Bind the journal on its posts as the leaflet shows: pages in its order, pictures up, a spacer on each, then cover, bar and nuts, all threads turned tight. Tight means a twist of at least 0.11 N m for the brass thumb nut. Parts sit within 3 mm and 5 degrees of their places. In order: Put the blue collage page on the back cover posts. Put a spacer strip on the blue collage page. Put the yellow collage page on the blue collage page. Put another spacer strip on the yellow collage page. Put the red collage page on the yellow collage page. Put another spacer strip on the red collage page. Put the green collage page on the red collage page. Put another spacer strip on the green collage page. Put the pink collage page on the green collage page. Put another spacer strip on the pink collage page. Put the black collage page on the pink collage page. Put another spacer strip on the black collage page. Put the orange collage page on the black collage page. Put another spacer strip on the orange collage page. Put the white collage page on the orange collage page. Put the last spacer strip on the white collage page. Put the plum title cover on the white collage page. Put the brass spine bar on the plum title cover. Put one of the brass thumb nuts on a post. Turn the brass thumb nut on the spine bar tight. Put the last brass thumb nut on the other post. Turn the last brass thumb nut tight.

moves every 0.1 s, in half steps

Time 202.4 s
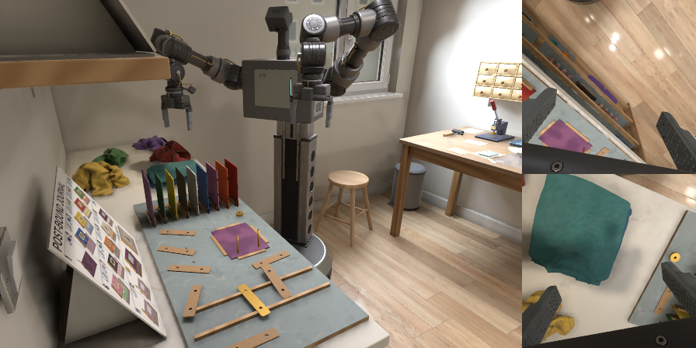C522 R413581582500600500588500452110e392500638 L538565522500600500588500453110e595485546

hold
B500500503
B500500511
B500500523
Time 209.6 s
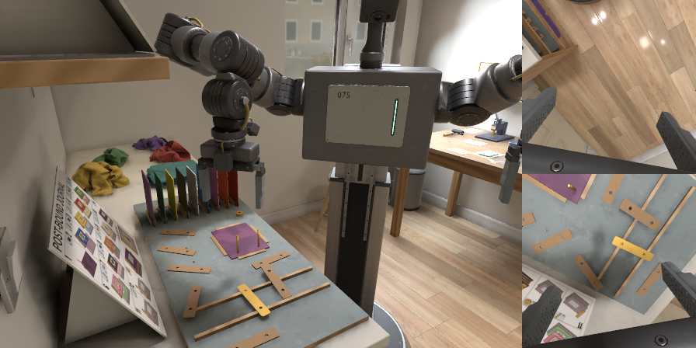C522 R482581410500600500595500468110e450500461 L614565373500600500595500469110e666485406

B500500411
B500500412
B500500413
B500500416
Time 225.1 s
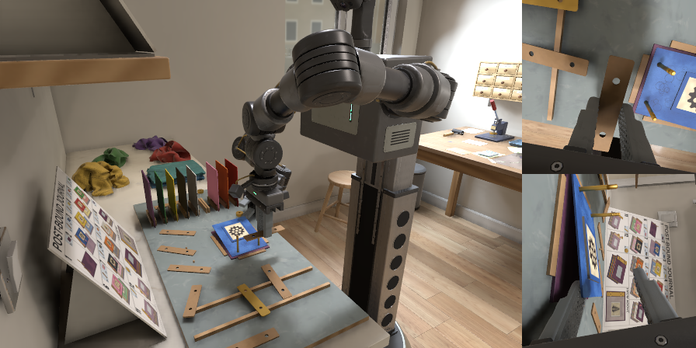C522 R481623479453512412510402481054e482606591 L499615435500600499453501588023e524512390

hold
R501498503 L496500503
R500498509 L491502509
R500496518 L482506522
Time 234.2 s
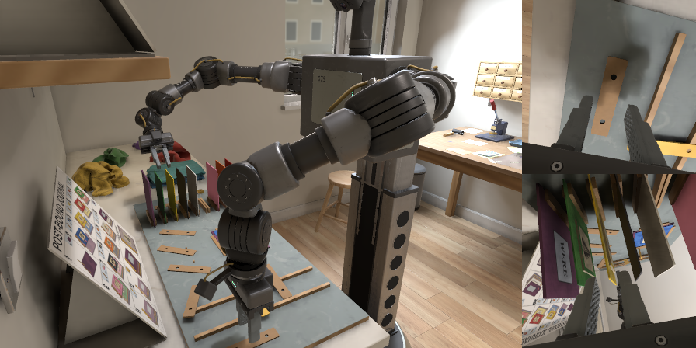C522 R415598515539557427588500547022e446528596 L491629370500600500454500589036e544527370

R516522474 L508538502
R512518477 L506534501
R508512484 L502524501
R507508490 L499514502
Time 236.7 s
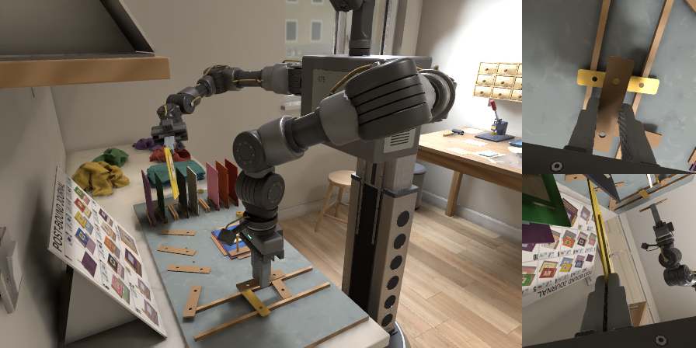C522 R428577494516529406598487513001e452536611 L497621400500600500453500588023e543522371

R568454429472542467500 L516474603
R573466432473540466500 L515476602
R580476433474536464500 L512476603
R584488438476534460500e489558460 L507478600
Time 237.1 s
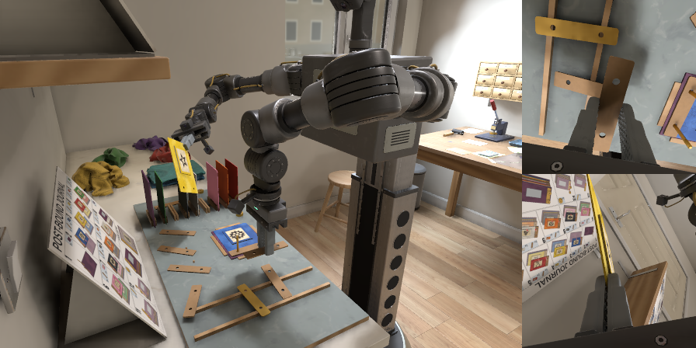C522 R441571482497512401594467493001e453546611 L499616418500600500453500588023e535518378

R588502444476532458500 L500486590
R589518454478530455500 L497494575
R588534465479528453500 L497500550
R584548478481526450500 L495502527
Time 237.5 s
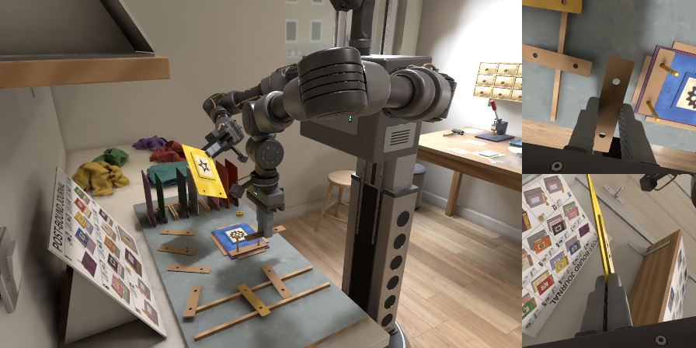C522 R461575472475500403573435481001e453564599 L499614434500600500453500588023e526518387

R574562491483522451500 L497502510
R566574503484520449500e570636460
R555582515484520449500e581618479
R546590528485518447500e584596499
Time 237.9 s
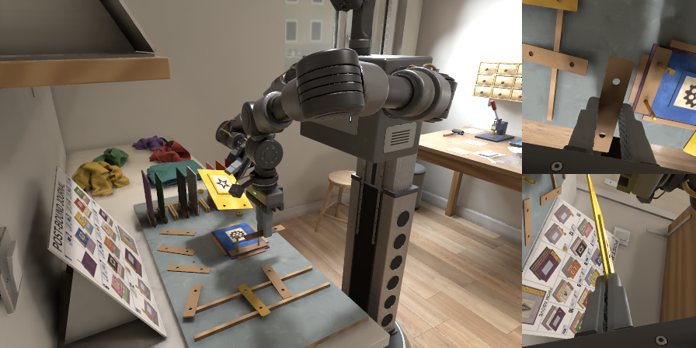C522 R473590473462502407542411481001e466591591 L499614435500600500453500588023e525518387

R536596539486516448500e578572520
R529596540486514452500e565550527
R523584534489512460500e550532521
R516566522491508473500
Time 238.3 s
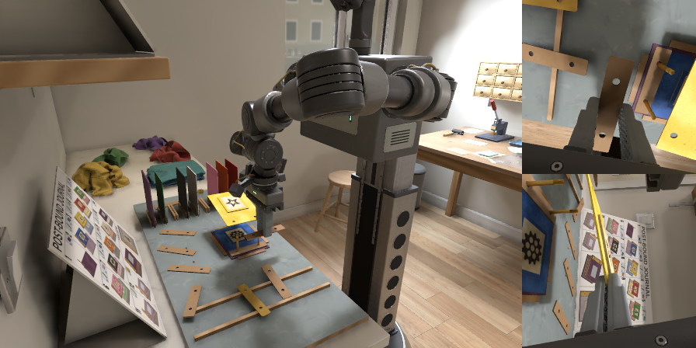C522 R479609481455507411511401487001e479602595 L499614435500600500453500588023e525518387

R510542507497504485500
R505522498
hold
hold
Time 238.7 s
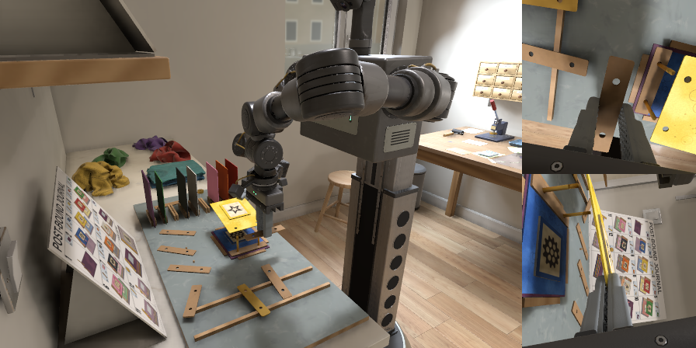C522 R480613481454508411507401487001e482604595 L499614435500600500453500588023e525518387

hold
R502500501
R501504498
R502506496
R503508495
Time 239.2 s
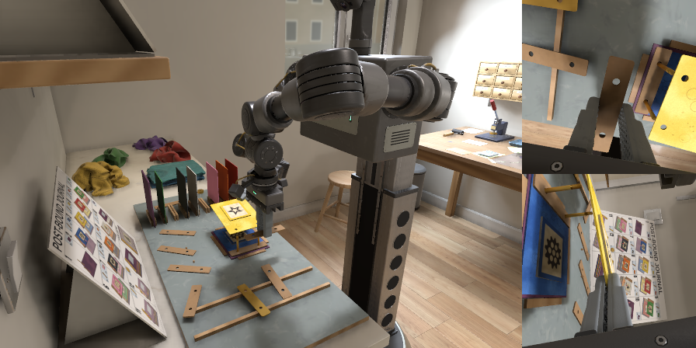C522 R480614480454508411507401487001e482604595 L499614435500600500453500588023e525518387

R503508495
R503508495
R503510495
R504510497
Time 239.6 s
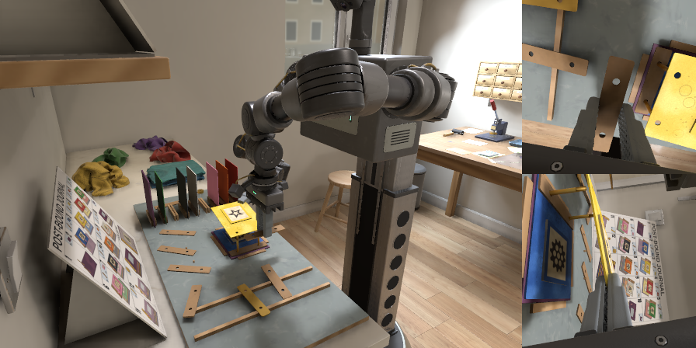C522 R480615479454508411507401487001e483605594 L499614435500600500453500588023e525518387

R503510499
R500510500
R500512500
R500512500
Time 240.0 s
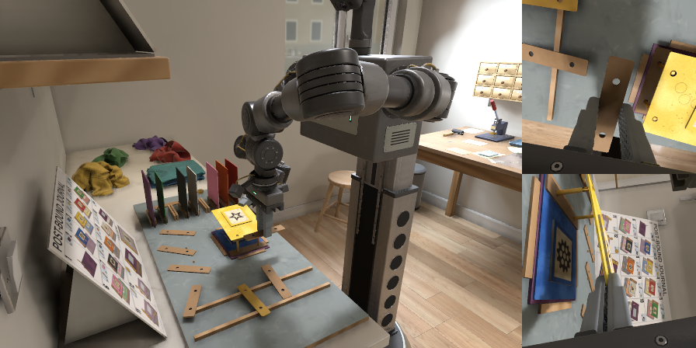C522 R481618479454508411507401487001e483606594 L499614435500600500453500588023e525518387

R500512500502502501500
R501510498504502502500
R501510498505500503500
R500512500
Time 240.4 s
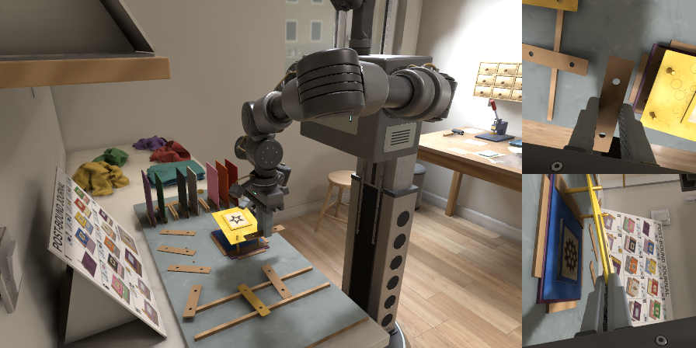C522 R481620479454510412508401485001e484606593 L499614435500600500453500588023e525518387

R500512500504500502500
R502512501504500502500
R501510498505500503500
R501510498
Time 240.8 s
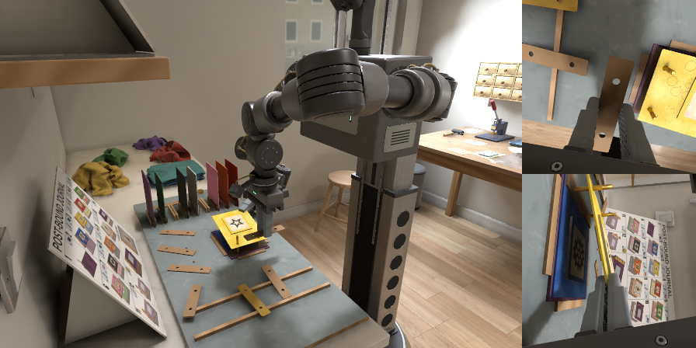C522 R481622479454511412509402483001e484607593 L499614435500600500453500588023e525518387

R500508500504500502500
hold
hold
hold
R500500500500500500540
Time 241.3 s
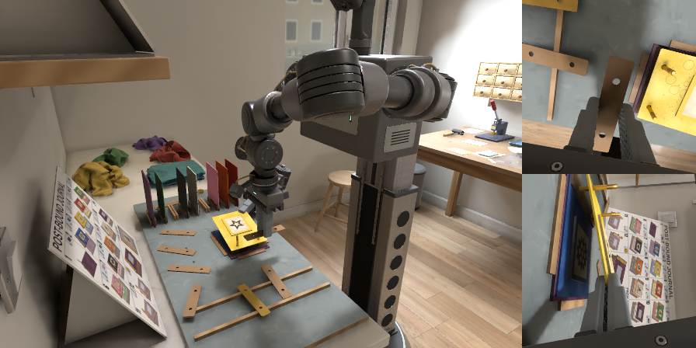C522 R481623479454512412510402481001e484607593 L499614435500600500453500588023e525518387

R500500500500500500540
R500500500500500500540
R502500501500500500536
hold
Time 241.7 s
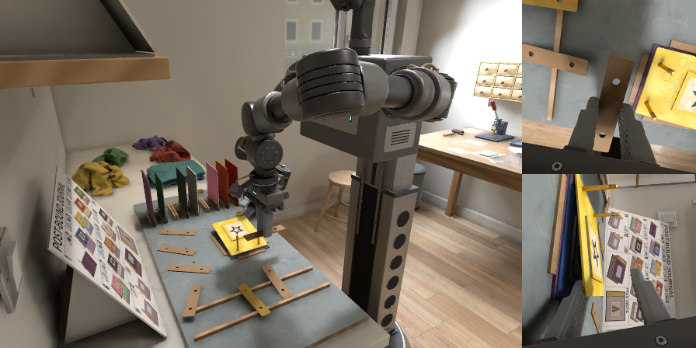C522 R481624479454512412510402481046e485607593 L499614435500600500453500588023e525518387

hold
R499498502 L498502504
R499498506 L493502510
R499494515 L484506519
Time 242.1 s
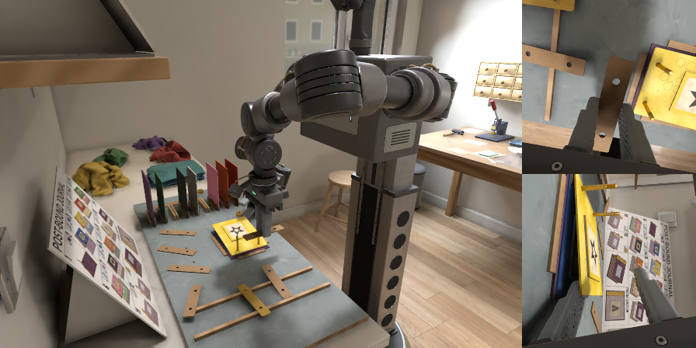C522 R481623479454512412510402481054e484607594 L498615435500600500453500588023e525518388

R499490529e492486523 L473508531
R497478528499498502500 L465512541499500502500
R494456511500496504500 L462514543
R493434487497494510500 L464516540e468508544
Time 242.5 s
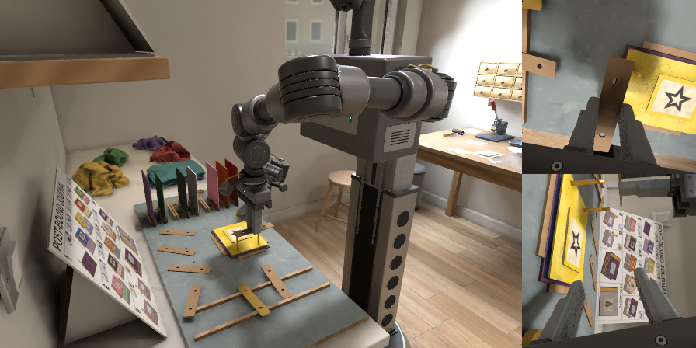C522 R480617483455511411512402481054e482603598 L491617444500600499453500588023e518521396

R496418464497490514500 L472516528
R499416454496486516500 L482514518
R501434462497488514500 L491512509
R503458477497492510500e474486480 L495508504
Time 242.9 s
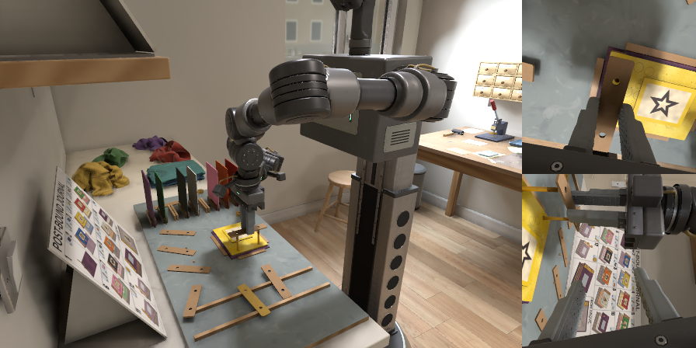C522 R480603476461506408522404485054e476600594 L487620447500600499453500588023e515522401

R503482490e485492490
R501494498e493496496
Re499500502 L502500501
hold
R500500500
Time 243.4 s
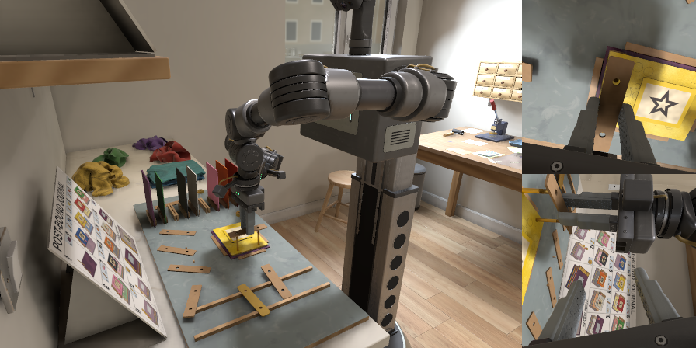C522 R480601475462504408524404486054e474599592 L487620447499600499453500588023e515523401

L500504500
L500508500
L500510500
L500510500
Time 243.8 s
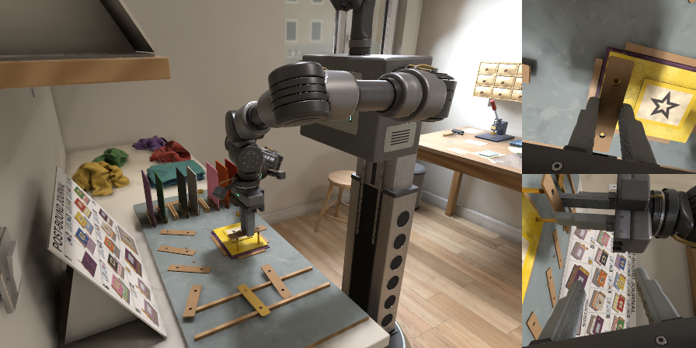C522 R480601475462504408524404486054e474599592 L487622447499600499453500588023e514524401

L500510500
L502510501
L502510501
L500512500
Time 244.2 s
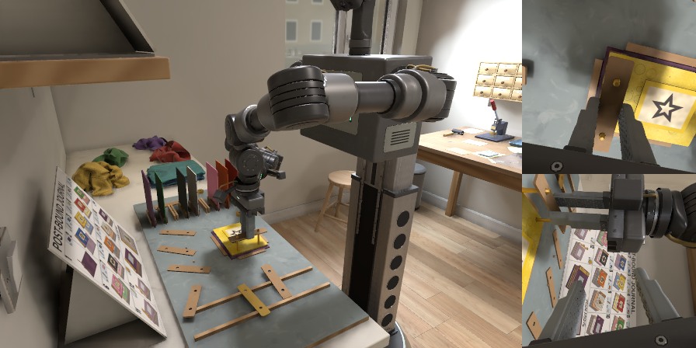C522 R480601475462504408524404486054e474599592 L487624447499600499453500588023e514525401

L500512500
L501510498
L501510498
L500510500
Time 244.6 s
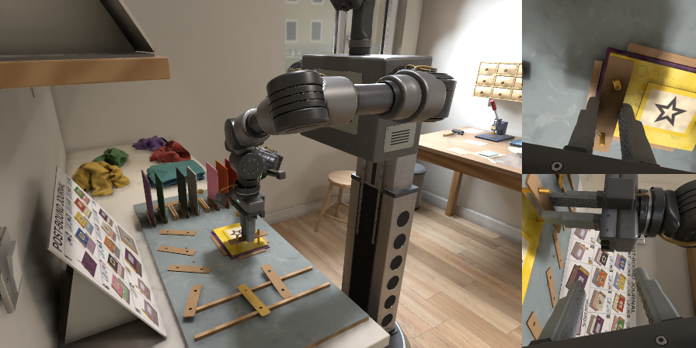C522 R480601475462504408524404486054e474599592 L487626447499600500453500588023e514527401

L500512500
L500512500
L500512500
L502510501
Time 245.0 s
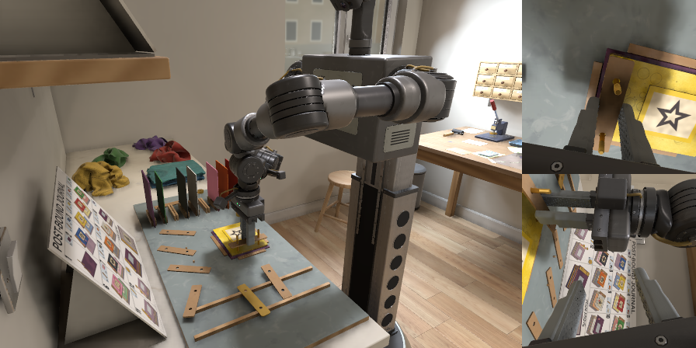C522 R480601475462504408524404486054e474599592 L487629447499600499453500588023e514529402

L502510501
L500510500
L500510500
L500510500
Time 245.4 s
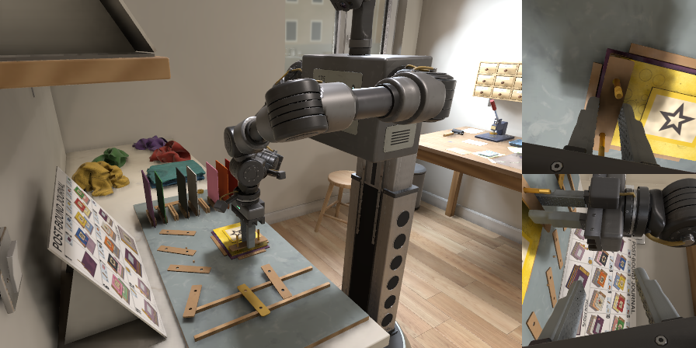C522 R480601475462504408524404486054e474599592 L488631447499600499453500588023e514531402

L500512500
L500512500
L500510500
L500508500
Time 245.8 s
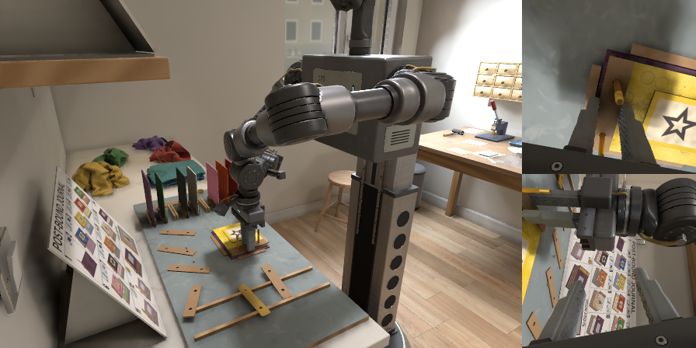C522 R480601475462504408524404486054e474599592 L487633447499600500453500588023e513533402

L500506500
hold
hold
L500500500
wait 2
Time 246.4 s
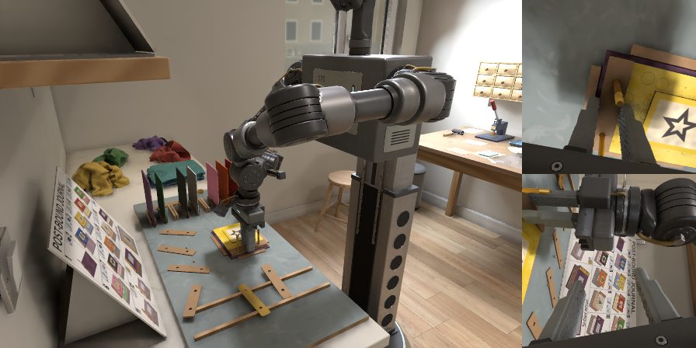C522 R480601475462504408524404486054e474599592 L487633447499600500453500588023e513533402

hold
R500500500500500500468 L500500500500500500513
hold
hold
hold
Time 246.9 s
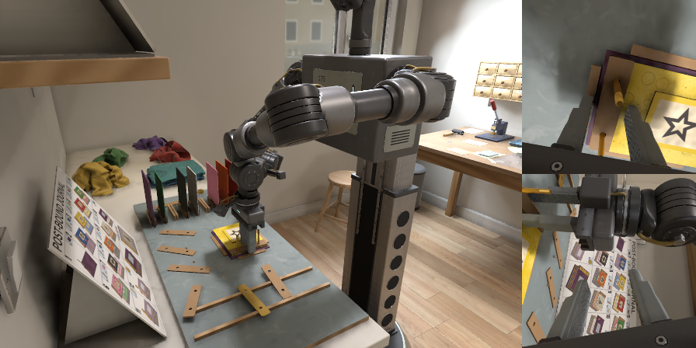C522 R480601475462504408524404486035e474599592 L487633447499600500453500588036e513533402

hold
hold
hold
R502490496500498504500 L500494500
R502474492497496510500 L500482500
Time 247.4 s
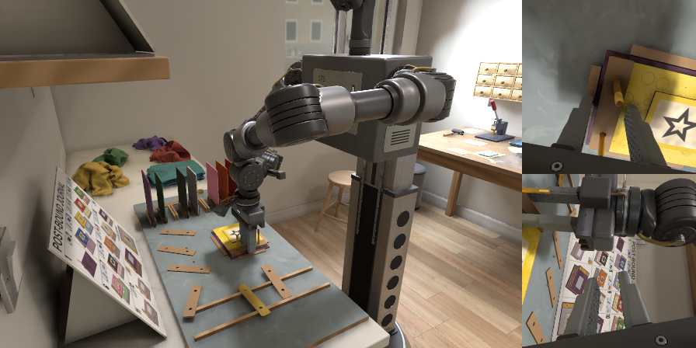C522 R480601475462504408524404486022e474599592 L487633447499600500453500588036e513533402

R499448488496492521500 L498460499500502500500
R495422488493486535500 L495438497500504500500
R487408502492482546500 L475434487498512499500
R481408524493478553500e439404547 L452444475498524499500
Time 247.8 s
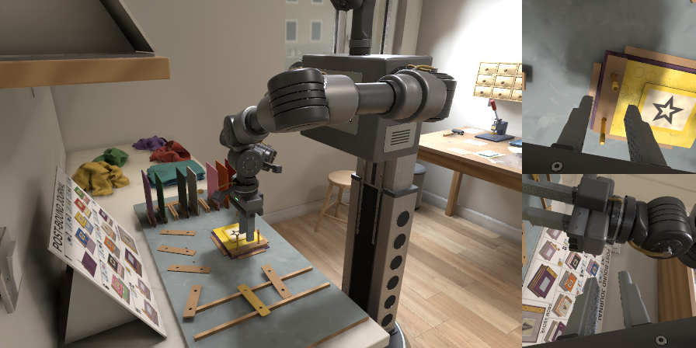C522 R479587473471493405546412492022e468592593 L485623446499600499456500590036e514525401

R474422550496474555500 L426468464499536497500
R469440569501470555500 L407488454499544497500
R466462586505470552500 L397506451500546500500
R466480600507468551500 L396514448500546500500e473506551
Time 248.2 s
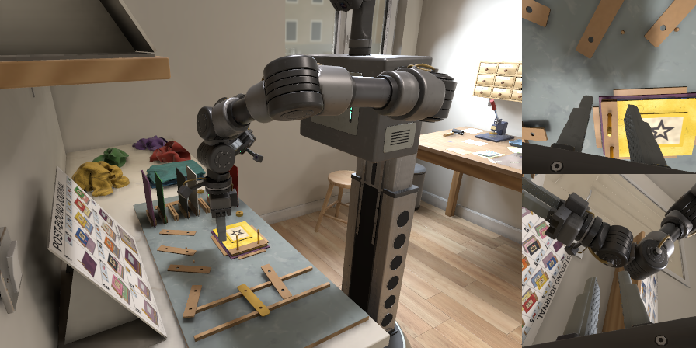C522 R473574486493486401576435504022e461567612 L468619438501600499483501599036e512521406

R466498609513468549500 L403522452502542501500
R465512610519468546500 L412526457501536503500
R465526610523468546500 L433530465501528503500
R469534608526468545500 L459526479499516502500e483542536
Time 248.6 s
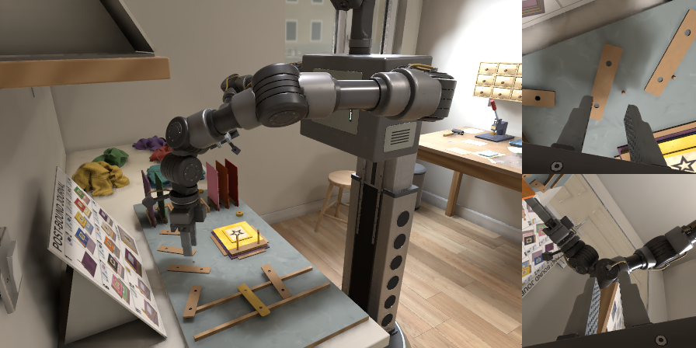C522 R466575508518500402591463517022e470546632 L450624429501600500509500600036e506527419

R474540606529468544500 L482520491499508502500e493530517
R478542603532468542500 L495510497e498518504
R482548599535468541500 Le500502500
R485552594535470541500
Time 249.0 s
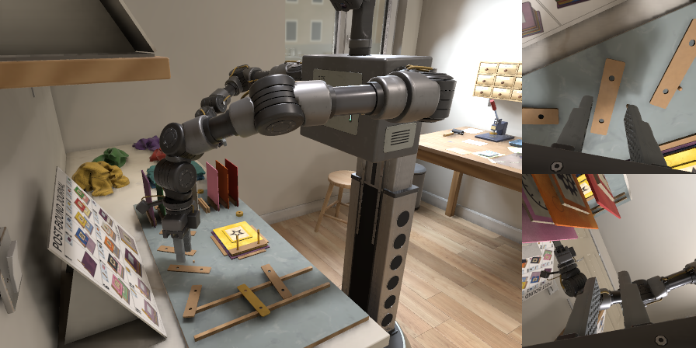C522 R462584529534528410594485531022e477537640 L448626428500600500513500599036e505531421

R492556581534472538500
R500556561532476534500
R506546537526482525500
R509532514515488515500
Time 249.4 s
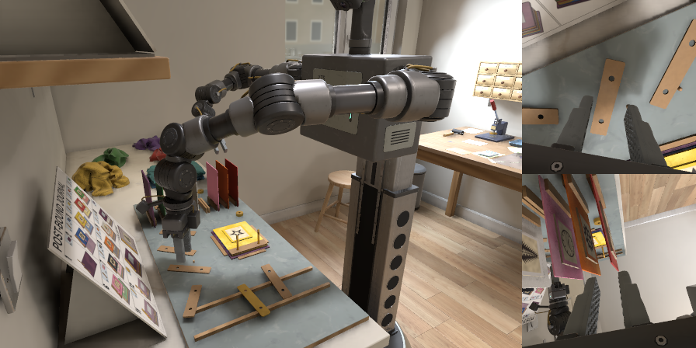C522 R461594542538554425589499545022e478535640 L448626428500600500513500599036e505531421

R506520501508494506500
hold
hold
hold
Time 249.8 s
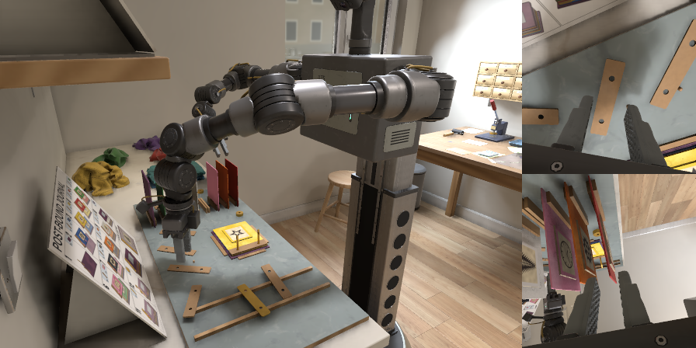C522 R462597542539557428588500547022e476535639 L448626428500600500513500599036e505531421

R501500498 L500500500
R505504494 L498508499
R509508487 L494516499
R512514481 L491528500
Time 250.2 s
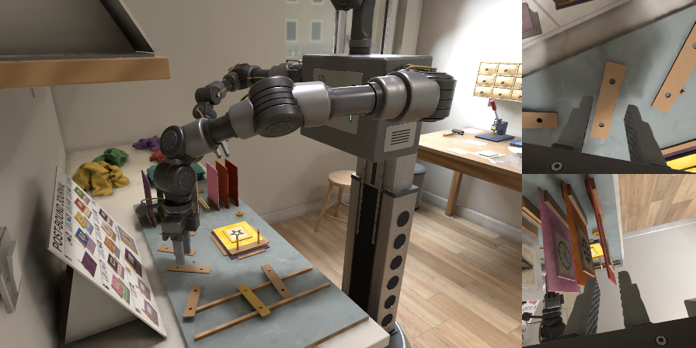C522 R463598540539557428588500547022e476536638 L447628428500600500513500599036e505532422

R515520476 L489534499e494546524
R516520474 L494538499
R514516478 L498532499
R507510486 L500522500
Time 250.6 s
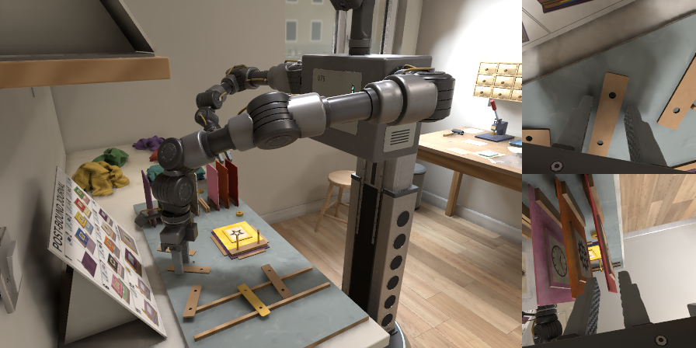C522 R466601536539557428588500547022e473537636 L446635428500600500513500599036e504540426

R506506492 L500512500
hold
hold
R500500500
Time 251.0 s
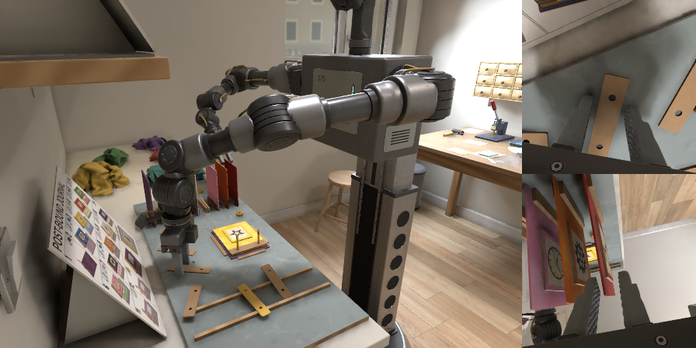C522 R466602535539557428588500547022e473538636 L446636428500600500513500599036e504542427

hold
hold
hold
hold
R500500500500500500478 L500502500500500500464
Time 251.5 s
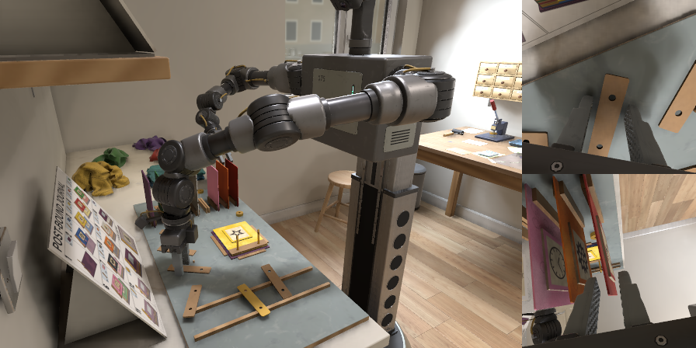C522 R466602535539557428588500547022e473538636 L446636428500600500513500599036e504542427

hold
hold
L501502498
hold
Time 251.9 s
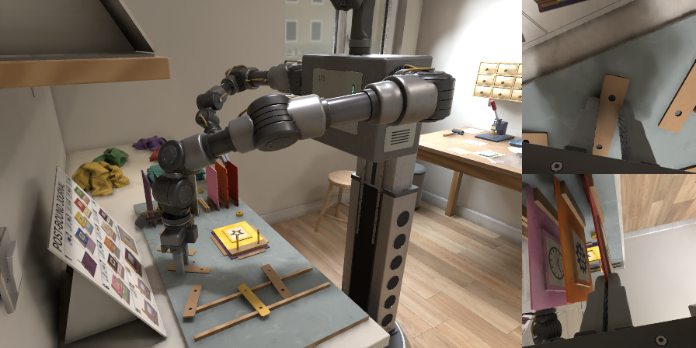C522 R466602535538557427588500547001e473538636 L446636428500600500513500599023e504542427

R503500499
R503496499 L500498500
R503488499 L502488501
R504474500 L507474499
